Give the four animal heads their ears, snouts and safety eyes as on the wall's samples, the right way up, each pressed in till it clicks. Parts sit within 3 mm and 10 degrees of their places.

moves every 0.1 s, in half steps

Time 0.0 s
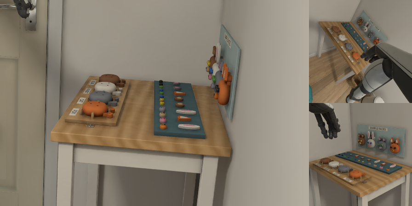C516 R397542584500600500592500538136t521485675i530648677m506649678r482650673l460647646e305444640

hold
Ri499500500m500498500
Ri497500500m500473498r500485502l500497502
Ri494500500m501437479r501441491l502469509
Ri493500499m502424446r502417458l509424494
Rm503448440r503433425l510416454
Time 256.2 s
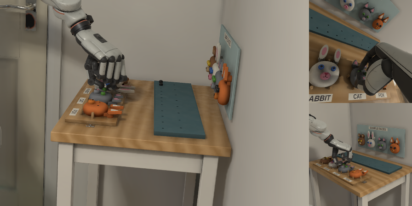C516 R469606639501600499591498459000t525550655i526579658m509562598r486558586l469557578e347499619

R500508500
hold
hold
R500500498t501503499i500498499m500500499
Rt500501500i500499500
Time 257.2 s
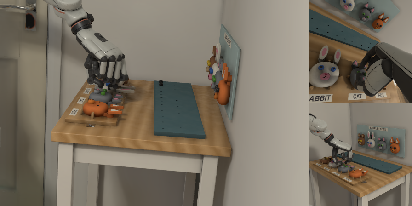C516 R470605639501600500591499459004t525547655i526584658m509562599r486558587l469557579e347499619

Ri499502499m500500505r500498504l501498504
Rm500500505r500499504l501498504
Rr500500503l501499503
Rt499503500i500497500m499500503r500501503l500500503
R496500498t499505500i500495500
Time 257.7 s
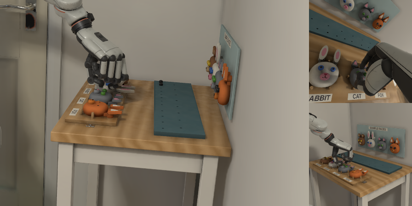C516 R469605639500600500591500459001t524550654i525584657m509562605r486557593l470555584e347499619

Rt500504500i501495500m500500501
R496500498t501503501i501494500
Rt500503500i500494499
R500506498t500503500i500494500
R500514498t500504500
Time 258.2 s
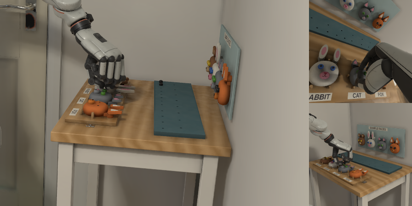C516 R469605639500600500591500459000t524555655i526575656m509562605r486557594l469555585e347499619

R500520500t500504500
R498526500t500504500
R496532500t501504498i501495498m500500499r500500499l501500499
R496536500t502514492i503485492m500500496r500500496l501501497
Rt504524486i505476485m500499495l501501496
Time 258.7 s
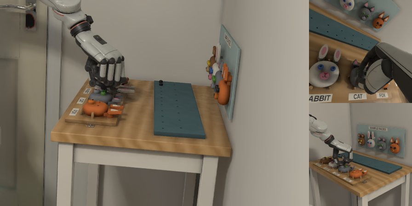C516 R469607639502600501591499460000t524557652i527573653m509562602r486557591l470556583e348498619

Rt505527485i505475484m500500495r500500496l501501496
Ri505476485m500500495r500500496l501501496
Rt501497503i499502504m499501506r500500504l500499504
R496526498t501494503i498510504m500500503l499500504
R496508498t501489503i498515504m500500503l500500503
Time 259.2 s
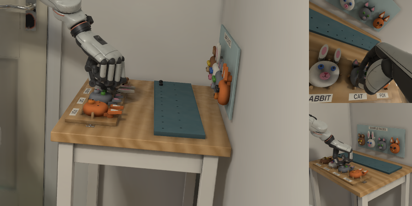C516 R469607639501600501591500460000t524557651i527575653m509562603r486557593l469556583e348499619

R496486500498498502500t501489504i498513504m500500503l500500502
R502478512498490500500t500489504i498511503
R515476526500482500500t500496501i499502500
R528486547500480500500t500500501
R538494565500480500500t500502500l501500500
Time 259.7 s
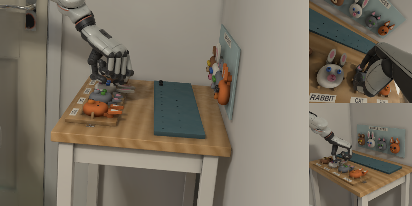C516 R473603647500600500596500471007t524546655i525587656m509561606r486557593l469556585e349499620

R545498579500478500500i500499500
R549498584502476500500
R549498584502478500500
R551498586502478498500
R551498588502478498500
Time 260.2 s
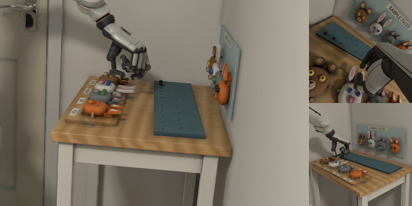C516 R487603670499600499600500492006t524547655i525587657m509561606r486557593l470556585e366498626

R551498584502478498500
R551498586504478498500
R551498588504478498500
R551498586502478498500
R549498584502478498500
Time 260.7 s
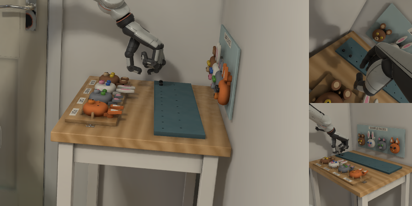C516 R500603694499600498599501513006t524547655i525587657m509561606r486557593l470556585e382502636

R551500586504478498500
R551502584504478498500
R547512578504478498500
R538520567504480498500
R527528543504480498500
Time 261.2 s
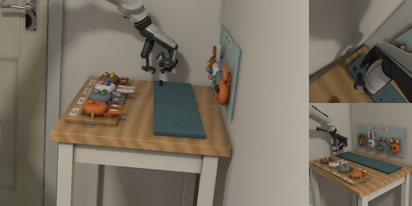C516 R512607715499600499594501533006t524547655i525587657m509561606r486557593l470556585e398511647

R515528522504480498500
R506516506504488498500
hold
hold
hold
